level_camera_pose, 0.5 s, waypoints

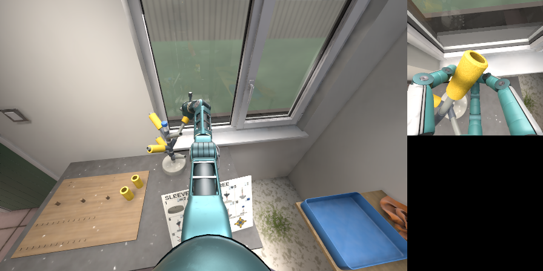R -79 506 718, -5 81 58, 87 32 -37, 29, tips 0 -48 154, 9 5 154, -9 5 154. Base. Head 8 43. Camera 850, 0 68 73, 100 0 0
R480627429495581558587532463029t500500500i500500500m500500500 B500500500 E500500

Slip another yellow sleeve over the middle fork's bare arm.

R473637421481573566586544476014t500518497i490494495m511494494
